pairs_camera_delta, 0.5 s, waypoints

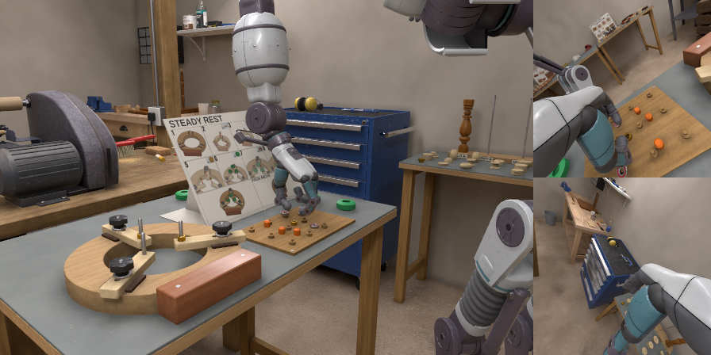R 532 -561 1422, 0 97 24, -5 -24 97, 119, tips 21 -14 152, 30 130 154, 6 130 155. L 73 87 1031, 0 97 24, -75 -16 64, 14, tips 24 -34 134, 26 -82 135, 9 -55 92. Base. Camera 373, 0 -97 -24

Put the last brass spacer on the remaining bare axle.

R: position x=+0 y=+0 z=+0 thumb thumb_x=+0 thumb_y=+0 thumb_z=+0 middle middle_x=+0 middle_y=+0 middle_z=+0 | L: position x=+0 y=+27 z=+4 grip=+1 thumb thumb_x=+0 thumb_y=+0 thumb_z=+0 index index_x=+0 index_y=+0 index_z=+0 middle middle_x=+0 middle_y=+0 middle_z=-1 | base forward=+0 left=+0 turn_left=+0.0
